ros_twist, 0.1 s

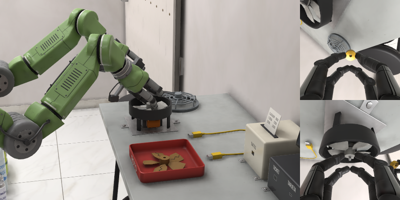R 606 33 83, 65 28 -71, -39 92 0, 22, tips 18 -19 146, 18 19 146, -18 7 143, -18 -8 143. L 602 201 93, 66 -1 -75, -52 71 -47, 19, tips 18 19 146, 18 -16 146, -18 -6 146, -18 4 146. Base. Camera 211 -1291 609, 26 90 -36, 96 -28 0

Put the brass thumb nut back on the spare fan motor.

right_twist: {linear: {x: -0.004, y: 0.006, z: 0.019}, angular: {x: 0.00, y: 0.00, z: 0.00}}
right_gripper: {position: 0.030}
right_thumb: {thumb_x: 0.000, thumb_y: -0.045, thumb_z: -0.002}
right_index: {index_x: 0.000, index_y: 0.033, index_z: -0.002}
right_middle: {middle_x: 0.000, middle_y: 0.055, middle_z: 0.009}
right_ring: {ring_x: 0.000, ring_y: -0.055, ring_z: 0.009}
left_twist: {linear: {x: 0.000, y: 0.000, z: 0.000}, angular: {x: 0.00, y: 0.00, z: 0.00}}
left_gripper: {position: 0.004}
left_thumb: {thumb_x: 0.000, thumb_y: 0.000, thumb_z: 0.000}
left_index: {index_x: 0.000, index_y: 0.000, index_z: 0.000}
left_middle: {middle_x: 0.000, middle_y: 0.000, middle_z: 0.000}
left_ring: {ring_x: 0.000, ring_y: 0.000, ring_z: 0.000}
cmd_vel: {linear: {x: 0.000, y: 0.000}, angular: {z: 0.00}}
